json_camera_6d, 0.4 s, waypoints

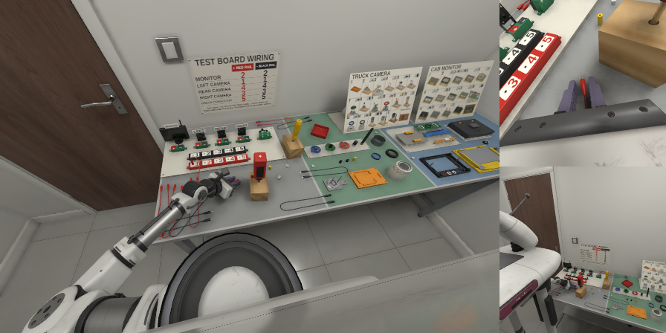R -64 64 760, 53 -9 84, 74 54 -41, 22. Base. Head -11 52. Camera 655, 0 -61 -79
{"arm": {"position": [-0.064, 0.064, 0.760], "rotation": [0.415, -0.837, -0.356, 0.738, 0.539, -0.406], "gripper": 0.022}, "base": [0.000, 0.000, 0.000], "head": [-0.199, 0.912]}

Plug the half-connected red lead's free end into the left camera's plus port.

{"arm": {"position": [-0.064, 0.064, 0.760], "rotation": [0.420, -0.836, -0.353, 0.738, 0.541, -0.404], "gripper": 0.000}, "base": [0.000, 0.000, 0.000], "head": [-0.198, 0.911]}
